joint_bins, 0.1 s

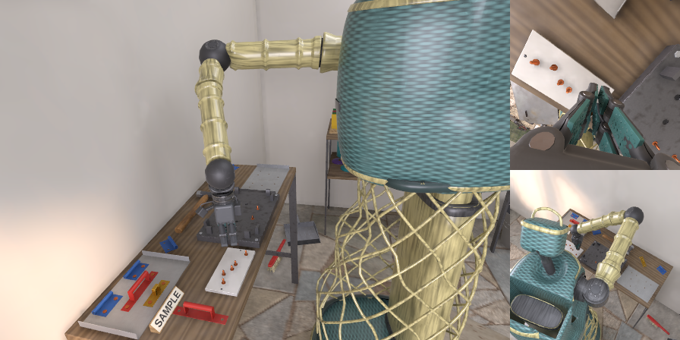R joints 95 7 53 108 -97 -54 95, 549 128 70, 0 -1 -100, 12 -99 1, 5. Torso joints 813. Base. Camera 383 909 664, 8 -91 -41, -100 -5 -8

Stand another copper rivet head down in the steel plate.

131 136 127 134 128 128 125 0 124 128 128 128
